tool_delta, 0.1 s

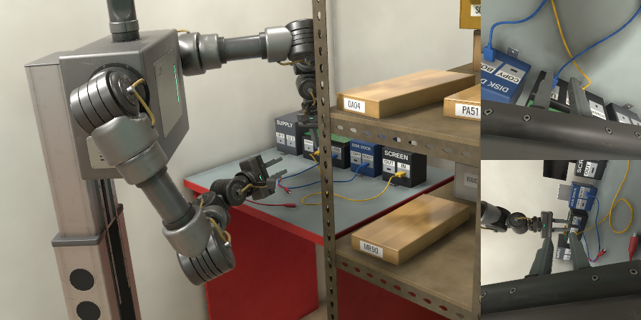R 60 557 1538, 69 -2 73, 29 93 -24, 26. L 213 595 1820, 17 98 12, -79 6 61, 25. Base. Camera 698, -3 32 95, 100 9 0

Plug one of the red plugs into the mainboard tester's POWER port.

R500500500 L528508495500509483500 B500500500
